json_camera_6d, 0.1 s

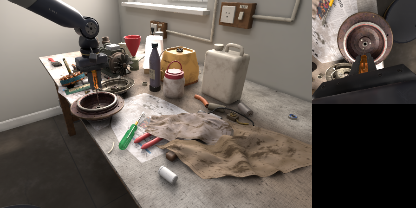R -243 -74 814, 0 87 49, -78 31 -54, 19. Base. Camera 461, 0 -87 -49
{"arm": {"position": [-0.243, -0.074, 0.814], "rotation": [0.627, 0.383, -0.679, -0.779, 0.309, -0.545], "gripper": 0.019}, "base": [0.000, 0.000, 0.000]}

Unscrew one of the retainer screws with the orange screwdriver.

{"arm": {"position": [-0.243, -0.075, 0.815], "rotation": [0.161, 0.486, -0.859, -0.987, 0.080, -0.140], "gripper": 0.000}, "base": [0.000, 0.000, 0.000]}
